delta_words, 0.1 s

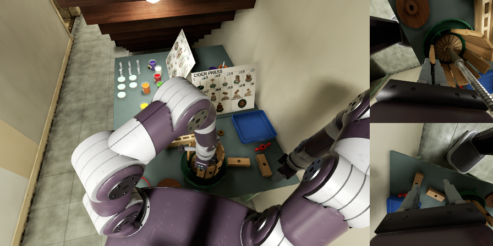R 409 754 253, 0 100 0, -76 0 -65, 60. L 73 735 285, 0 100 0, 31 0 95, 11. Base. Camera 970, 0 82 57, 100 0 0

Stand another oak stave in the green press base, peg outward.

R away 1 tipaway 0 L down 2 away 1 close 11 B500500500
